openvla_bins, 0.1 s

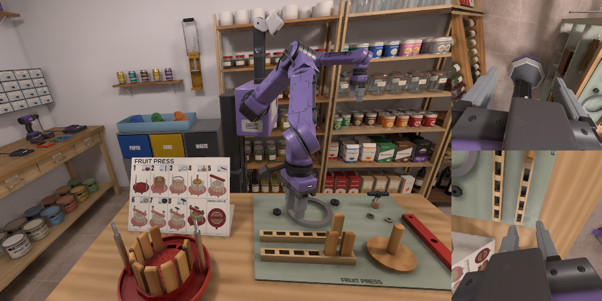R 194 167 597, 6 91 40, 27 37 -89, 32. L 725 -295 1188, 7 91 40, -13 41 -90, 94. Base. Camera 625, -7 -91 -40

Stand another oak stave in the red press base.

144 134 130 129 139 133 95 128 128 128 128 128 128 255 128 128 128
